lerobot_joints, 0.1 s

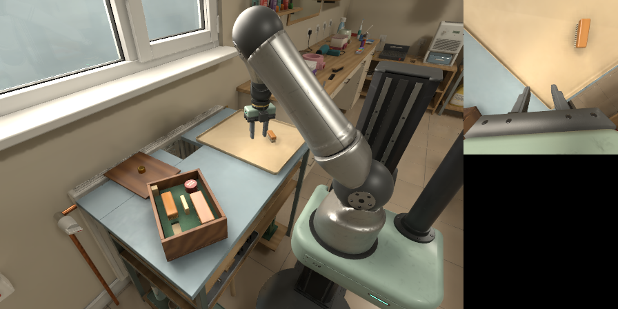R joints 79 41 -58 111 44 54 -32, -219 -396 116, 0 0 -100, -79 62 0, 42. Torso joints 489. Base. Camera 515 -13 625, -66 -46 -60, -57 82 -1
{"j1.pos": 79.2, "j2.pos": 41.4, "j3.pos": -58.4, "j4.pos": 111.1, "j5.pos": 44.2, "j6.pos": 53.9, "j7.pos": -31.6, "grip.pos": 38, "t1.pos": 488.9, "forward.pos": 0.0, "left.pos": 0.0, "turn_left.pos": 0.0}

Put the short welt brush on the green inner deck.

{"j1.pos": 87.7, "j2.pos": 44.9, "j3.pos": -56.0, "j4.pos": 104.5, "j5.pos": 45.1, "j6.pos": 56.1, "j7.pos": -33.8, "grip.pos": 38, "t1.pos": 488.9, "forward.pos": -0.2, "left.pos": 0.0, "turn_left.pos": 0.0}
